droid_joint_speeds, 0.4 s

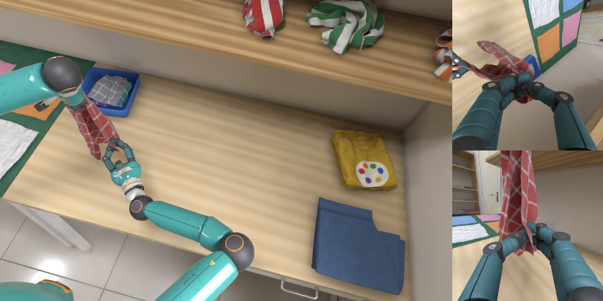R joints 98 61 -81 120 149 40 13, 590 30 997, 71 70 6, 68 -71 17, 0, tips 0 -3 145, 12 3 146, -12 4 147. L joints 157 39 -103 63 97 -105 -71, 610 120 1171, 37 46 -81, 34 74 57, 0, tips 0 0 141, 12 -3 144, -12 -5 145. Torso joints 380. Base. Camera 141 -401 1842, 53 8 -84, 25 -97 6

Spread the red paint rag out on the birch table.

[0.09, 0.35, 0.04, -0.10, -0.06, -0.69, 0.09, 1.00, 0.000, 0.000, 0.000, 0.000, 0.000, 0.000, 0.000, 0.000, 0.000, -0.01, 0.12, 0.05, 0.20, -0.09, 0.17, -0.16, 1.00, 0.000, -0.003, 0.000, 0.000, 0.000, 0.000, 0.000, 0.000, 0.000, 0.000, 0.000, 0.000, 0.000]
